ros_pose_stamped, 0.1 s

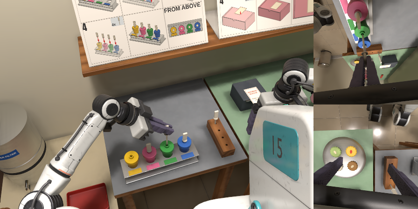R 422 -177 170, 0 0 -100, 0 100 0, 128. L 437 172 200, 14 -67 -72, 98 21 0, 6. Base. Camera -87 225 932, 66 -2 -75, -9 -99 -5
right_pose: {position: {x: 0.4219, y: -0.1774, z: 0.1696}, orientation: {x: 0.000, y: 1.000, z: 0.000, w: 0.000}}
right_gripper: {position: 0.1280}
left_pose: {position: {x: 0.4372, y: 0.1716, z: 0.1996}, orientation: {x: 0.583, y: 0.722, z: -0.233, w: 0.289}}
left_gripper: {position: 0.0060}
base: {forward: 0.0000, left: 0.0000, turn_left: 0.000}

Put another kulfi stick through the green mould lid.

left_pose: {position: {x: 0.4371, y: 0.1717, z: 0.1814}, orientation: {x: 0.583, y: 0.723, z: -0.233, w: 0.289}}
left_gripper: {position: 0.0000}
base: {forward: -0.0002, left: 0.0000, turn_left: 0.000}
